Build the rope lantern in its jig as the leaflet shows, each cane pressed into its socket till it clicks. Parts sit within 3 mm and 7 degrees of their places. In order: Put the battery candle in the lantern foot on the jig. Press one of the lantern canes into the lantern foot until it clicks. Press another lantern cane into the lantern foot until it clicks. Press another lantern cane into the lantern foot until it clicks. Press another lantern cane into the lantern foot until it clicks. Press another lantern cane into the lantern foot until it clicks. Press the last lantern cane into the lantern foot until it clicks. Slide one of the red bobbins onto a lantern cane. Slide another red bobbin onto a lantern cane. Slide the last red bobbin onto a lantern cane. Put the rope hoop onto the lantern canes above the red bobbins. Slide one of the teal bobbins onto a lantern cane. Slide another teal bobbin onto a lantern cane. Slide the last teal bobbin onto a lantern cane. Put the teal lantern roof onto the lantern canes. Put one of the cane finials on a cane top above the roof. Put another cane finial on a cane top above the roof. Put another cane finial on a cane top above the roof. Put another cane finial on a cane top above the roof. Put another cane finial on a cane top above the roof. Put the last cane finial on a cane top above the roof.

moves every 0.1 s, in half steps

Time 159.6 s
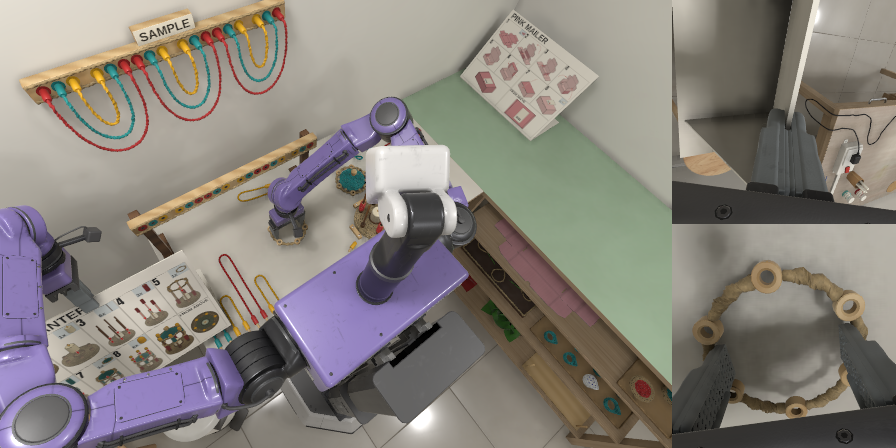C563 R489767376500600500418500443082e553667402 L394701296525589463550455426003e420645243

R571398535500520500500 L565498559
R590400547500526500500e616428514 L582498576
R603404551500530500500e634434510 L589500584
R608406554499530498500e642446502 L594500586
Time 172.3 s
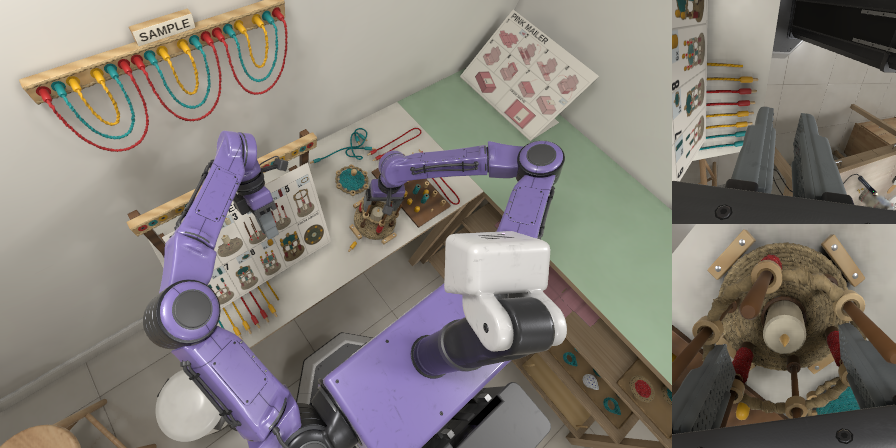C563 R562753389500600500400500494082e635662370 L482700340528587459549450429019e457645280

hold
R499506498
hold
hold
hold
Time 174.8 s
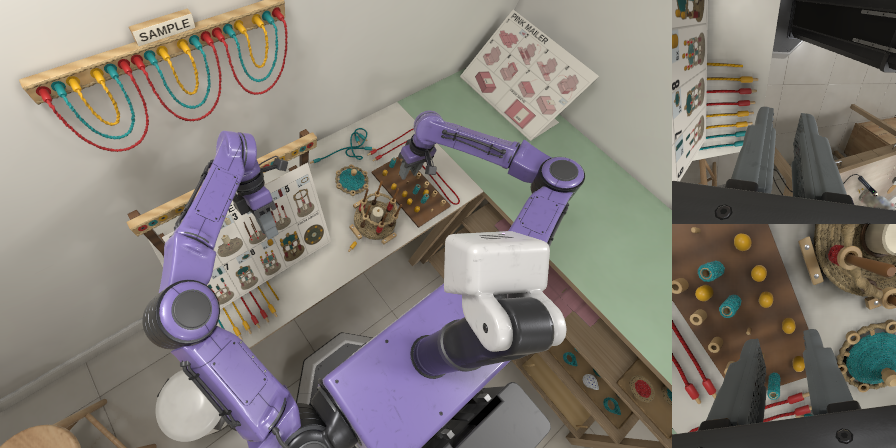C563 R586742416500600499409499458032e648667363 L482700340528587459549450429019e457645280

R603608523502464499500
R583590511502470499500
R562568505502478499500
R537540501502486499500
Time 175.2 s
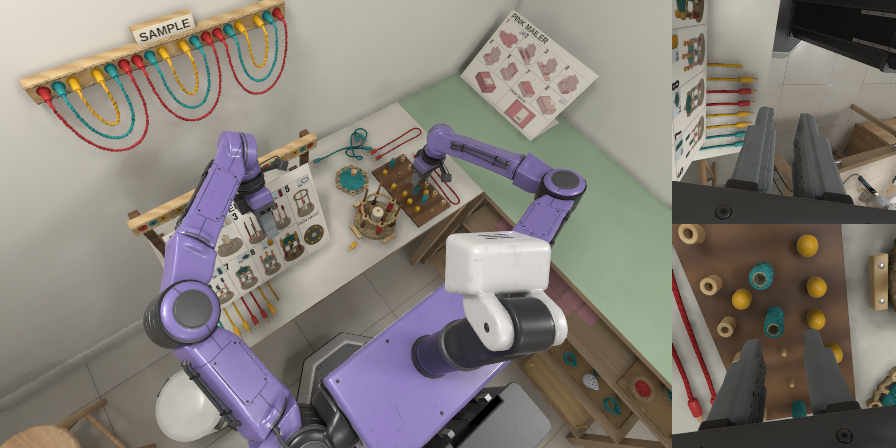C563 R598755418500600500417500445032e652673360 L482700340528587459549450429019e457645280

R519520499500492500497
R508508499500496500497
hold
hold
R500500500
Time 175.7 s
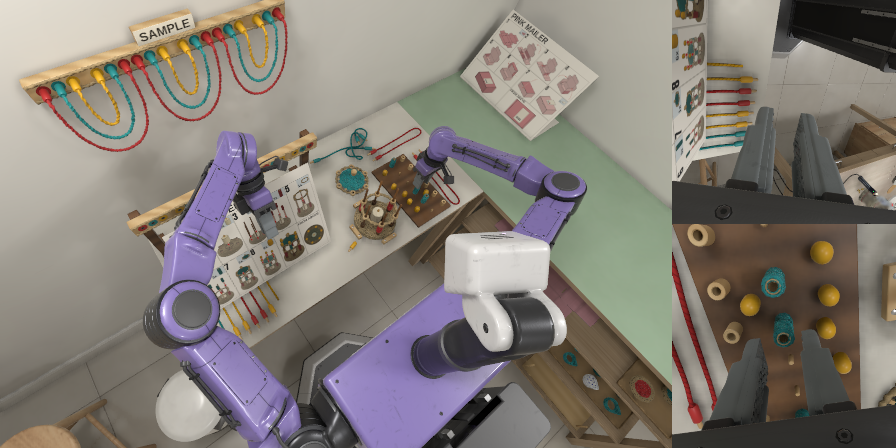C563 R600757418500600500418500443029e653674359 L482700340528587459549450429019e457645280

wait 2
R498516501
R498534501
R500552500
R501556502
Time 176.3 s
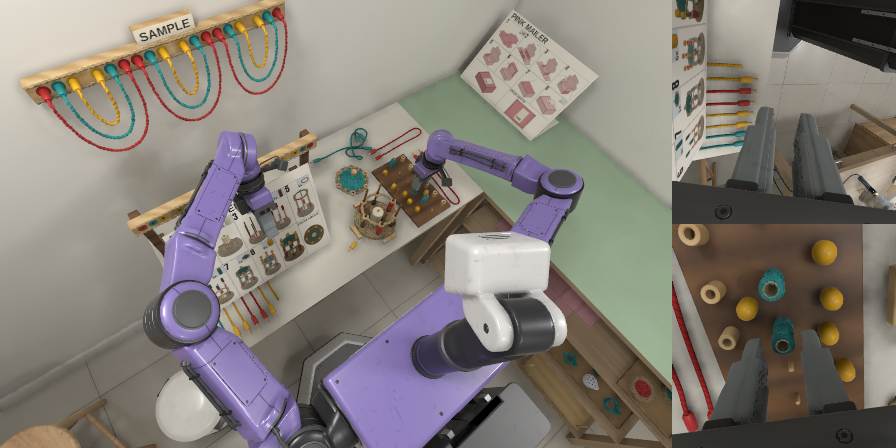C563 R600762418500600500418500443029e652674361 L482700340528587459549450429019e457645280

R500544500
hold
R500510500502502499500
R500502500502502499485
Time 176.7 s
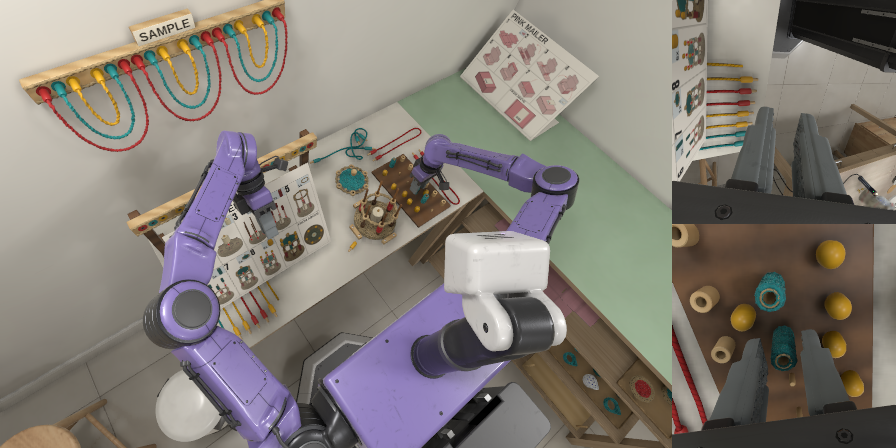C563 R600766418500600500418500443028e650673362 L482700340528587459549450429019e457645280

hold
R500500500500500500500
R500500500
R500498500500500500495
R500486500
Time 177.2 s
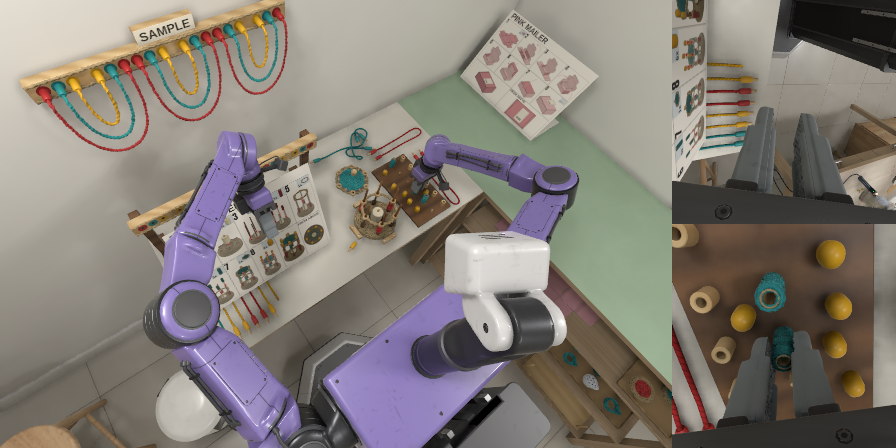C563 R600766418500600500418500443017e650673362 L482700340528587459549450429019e457645280

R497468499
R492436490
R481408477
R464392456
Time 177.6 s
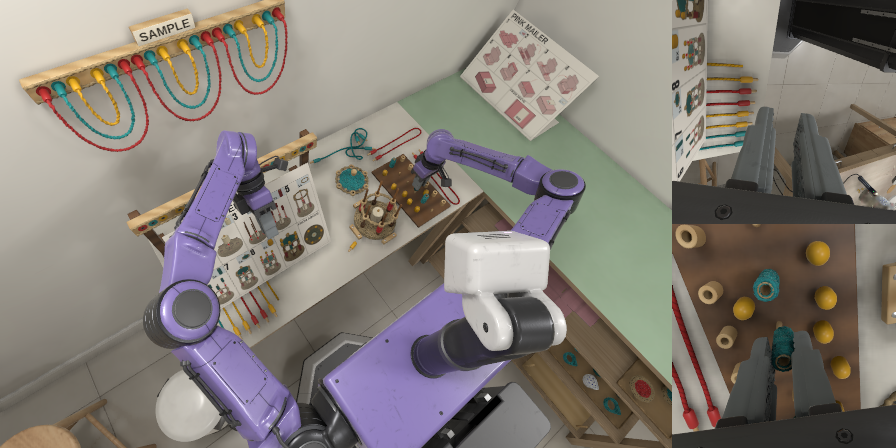C563 R598757417500600501417500444018e653674360 L482700340528587459549450429019e457645280

R448388434
R435390418
R428392410
R425392409
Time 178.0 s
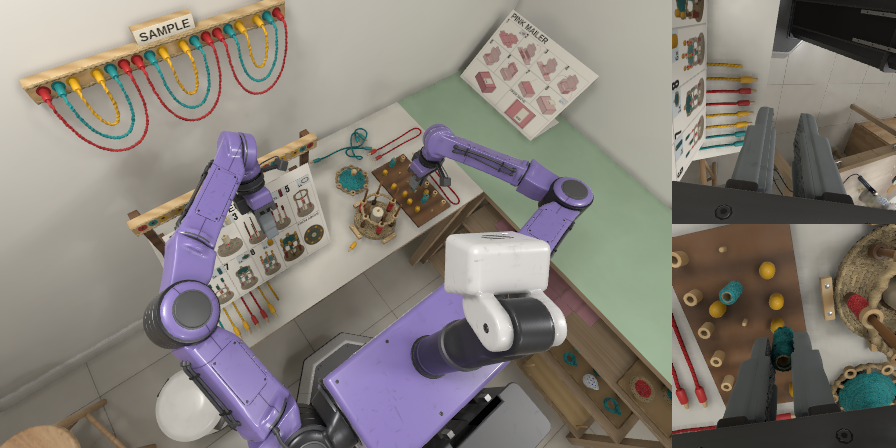C563 R589741405500600501417500444017e657676356 L482700340528587459549450429019e457645280

R424394407
R418396407
R412404409e466450528
R396420417e445428540
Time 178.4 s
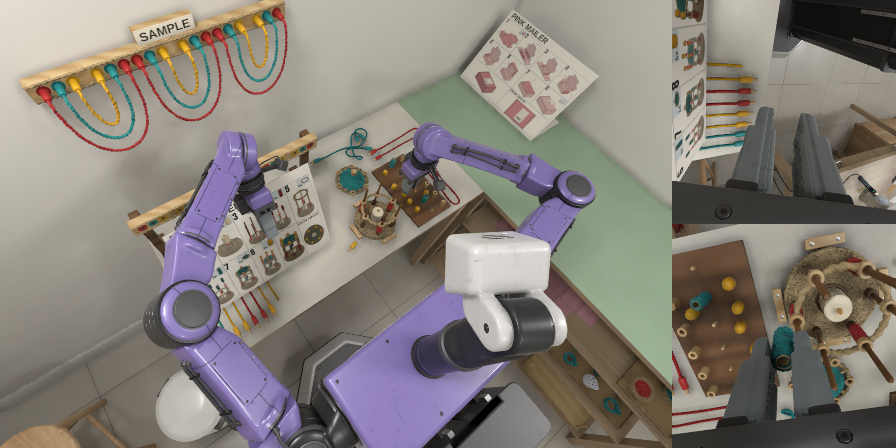C563 R577726393500600501417501444017e655672358 L482700340528587459549450429019e457645280

R380440425
R366462439
R365480453
R384492464
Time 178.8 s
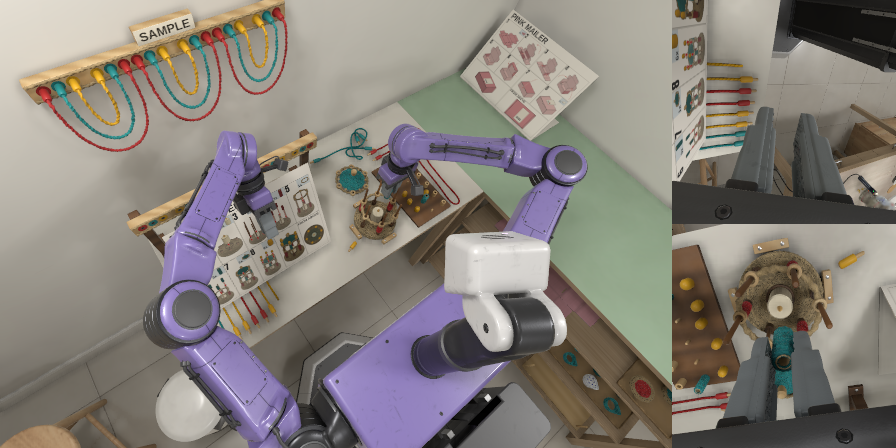C563 R559720384501600501417501444017e642658365 L482700340528587459549450429019e457645280

R412498475
R447502484
hold
hold
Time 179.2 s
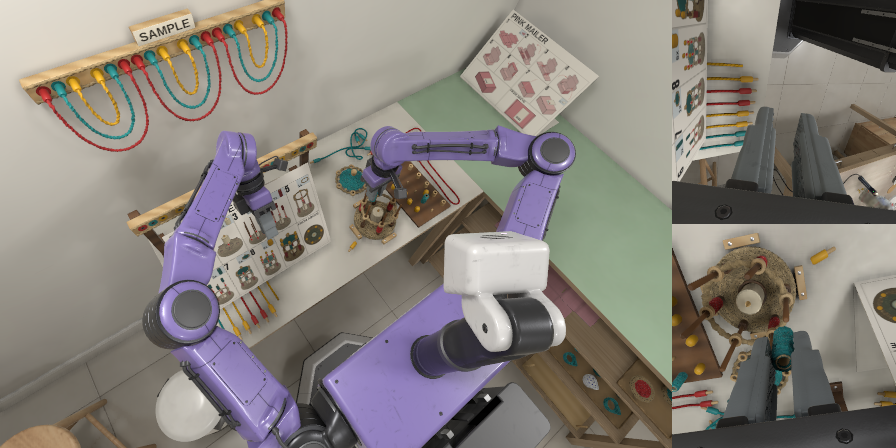C563 R550720382500600500418501443017e632652368 L482700340528587459549450429019e457645280

R495500498
R497500499
hold
R500502500
